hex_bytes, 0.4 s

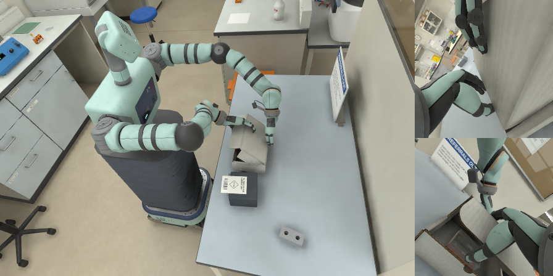R 29 846 684, 34 94 -8, 91 -35 -22, 78, tips 13 -3 104, 17 87 104, 3 87 104. L 144 900 667, 9 100 -1, 17 0 98, 32, tips 12 -17 104, 17 -61 105, 4 -62 105. Base. Camera 1762, -12 78 61, 99 16 0

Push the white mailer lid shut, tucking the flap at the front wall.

8018108A99457EA8022598008008008008008008008008007FD7FF8048008008009B7800800800800800800800800800800800800
